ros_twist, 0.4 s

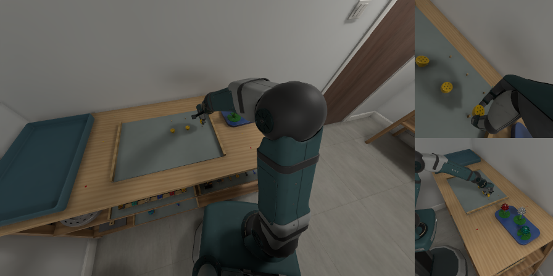R 556 267 59, 0 0 -100, 89 45 0, 10, tips 15 27 124, 15 60 126, 6 44 66. Camera 14 181 615, 60 6 -80, 10 -99 0

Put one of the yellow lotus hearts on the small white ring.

twist: {linear: {x: 0.015, y: -0.022, z: 0.085}, angular: {x: 0.00, y: 0.00, z: -0.05}}
gripper: {position: 0.000}
thumb: {thumb_x: 0.000, thumb_y: 0.000, thumb_z: 0.000}
index: {index_x: 0.000, index_y: 0.000, index_z: 0.000}
middle: {middle_x: 0.000, middle_y: 0.000, middle_z: -0.003}
